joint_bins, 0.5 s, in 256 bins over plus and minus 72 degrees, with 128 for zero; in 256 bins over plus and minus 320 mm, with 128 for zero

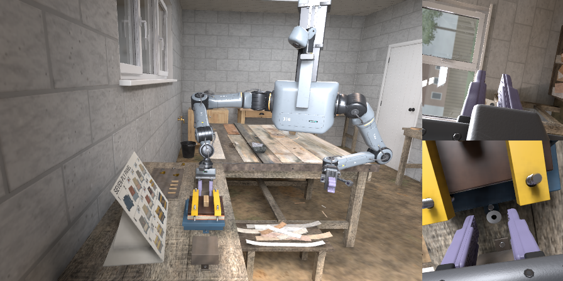R joints 89 68 -117 104 -47 -10 -80, 474 -380 57, 25 10 -96, 38 -93 0, 40. L joints -29 35 -54 127 61 8 -86, 327 172 139, 100 0 -1, -1 -1 -100, 20. Torso joints 441. Base. Camera 1501 65 597, -90 -37 -24, -39 92 3

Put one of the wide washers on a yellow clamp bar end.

123 126 127 124 134 128 123 108 128 128 128 128 128 128 128 54 128 128 128 128
